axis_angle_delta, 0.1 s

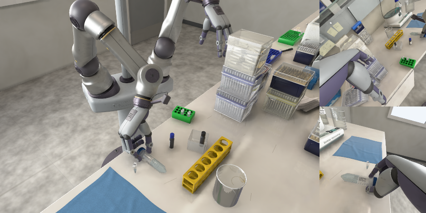R 600 -188 21, 35 13 -93, 17 -98 -7, 8, tips 16 28 137, 24 69 138, 6 36 99, -11 30 88. L 408 201 235, -1 -3 -100, -100 -3 1, 106, tips 17 12 136, 28 -115 137, 5 -116 138, -18 -116 134. Camera 1067 -378 596, -70 38 -61, 47 88 1

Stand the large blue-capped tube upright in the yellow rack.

right gripper: 0.0; thumb: 0.1 0.6 -0.2; index: 0.0 -0.6 -0.2; middle: 0.0 0.0 -0.2; ring: 0.0 -0.1 -0.2
